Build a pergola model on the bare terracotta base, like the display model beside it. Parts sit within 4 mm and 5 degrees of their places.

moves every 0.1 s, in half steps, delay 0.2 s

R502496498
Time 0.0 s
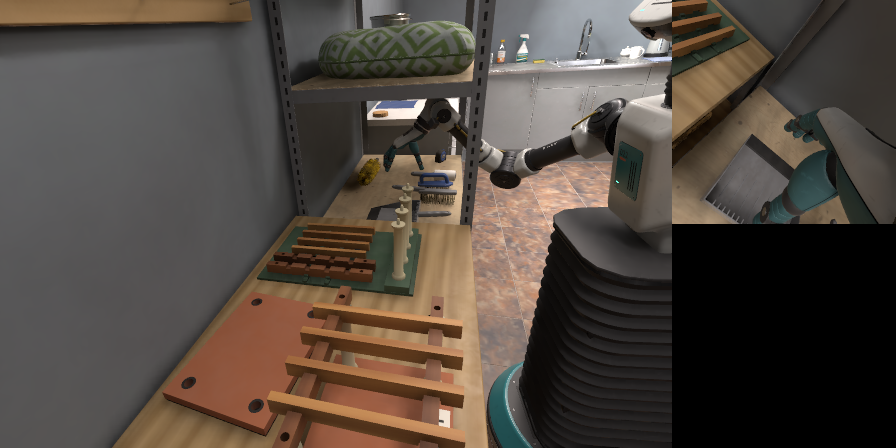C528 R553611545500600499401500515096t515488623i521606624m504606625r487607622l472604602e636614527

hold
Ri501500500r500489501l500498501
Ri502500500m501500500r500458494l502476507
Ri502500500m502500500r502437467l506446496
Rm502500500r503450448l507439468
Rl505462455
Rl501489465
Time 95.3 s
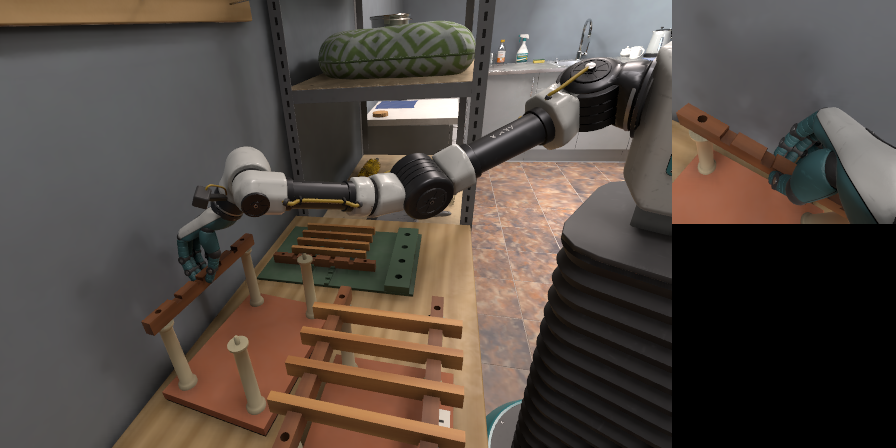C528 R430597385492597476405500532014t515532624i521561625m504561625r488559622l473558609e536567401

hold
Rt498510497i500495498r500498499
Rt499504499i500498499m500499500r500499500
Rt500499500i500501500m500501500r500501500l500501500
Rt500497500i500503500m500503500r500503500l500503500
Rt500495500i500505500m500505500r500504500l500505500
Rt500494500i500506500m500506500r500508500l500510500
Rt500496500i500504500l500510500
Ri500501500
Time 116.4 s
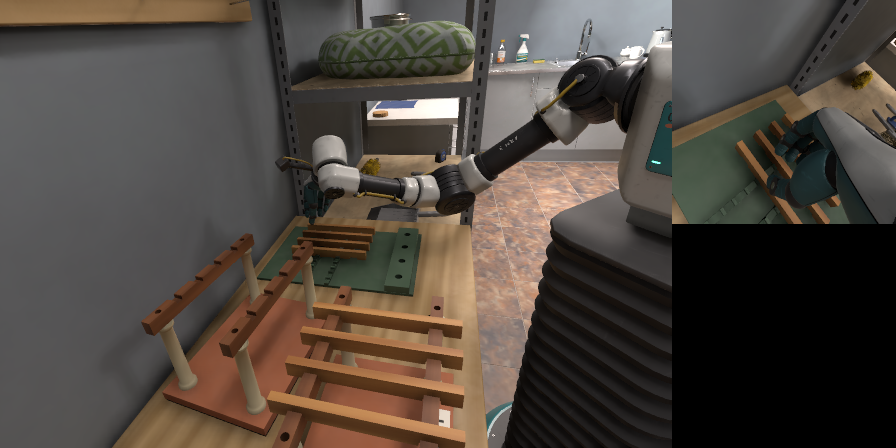C528 R477609463482598496484501599024t515527625i521566625m504566625r488567621l473568610e565591446

R551528596500538506500
R552530595500538506500
R549534588502536506500
R542536576502530506500
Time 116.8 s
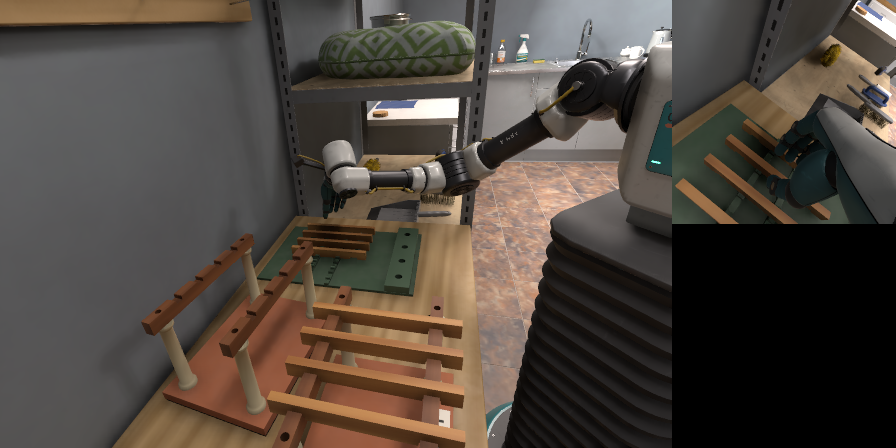C528 R487616483477597502511501599024t515527625i521566625m504566625r488567621l473568610e573588463

R528540547501520502500
R512538519
R503526501
hold
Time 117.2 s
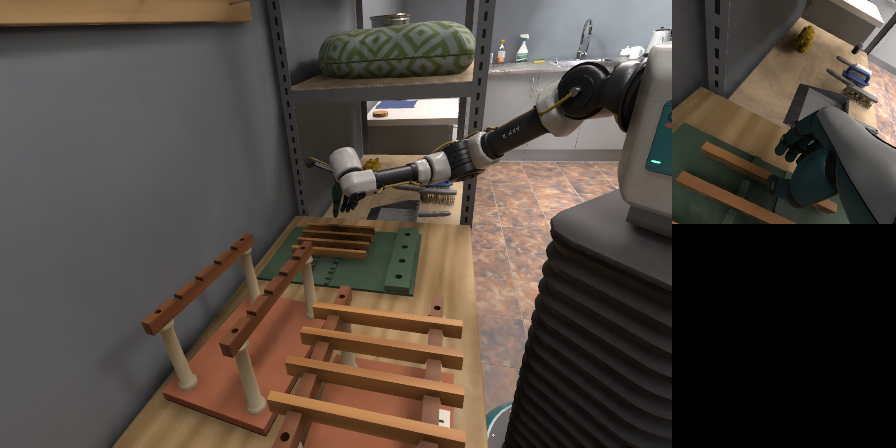C528 R494624496475597507528501596024t515527625i521566625m504566625r488567621l473568610e580583474

R501498497
hold
hold
hold
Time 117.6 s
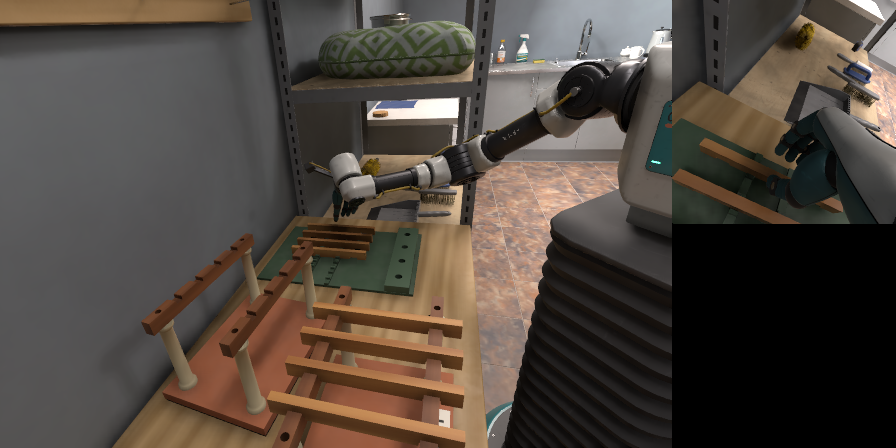C528 R494627496476597507528501596024t515527625i521566625m504566625r488567621l473568610e580585472

hold
R501496497
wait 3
R500510500501500502500
R500524500
R500538500501502502500
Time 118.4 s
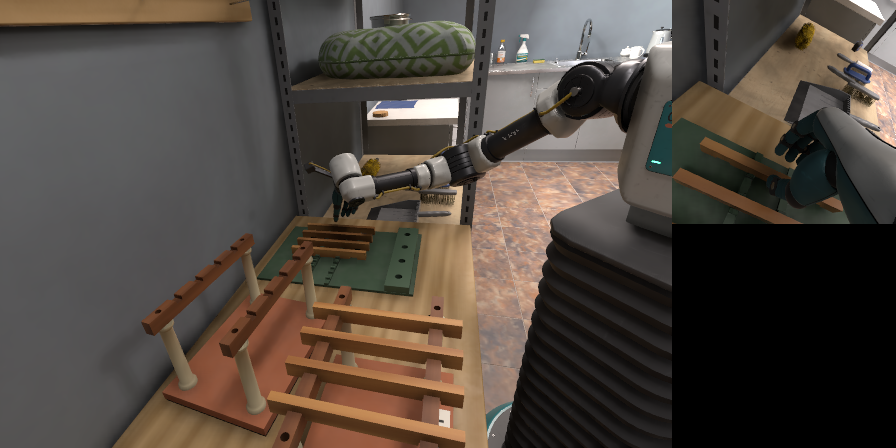C528 R494627496476597507528501596024t515527625i521566625m504566625r488567621l473568610e580585472

R500540500
R499536498
R501528497502500499500
R501514497
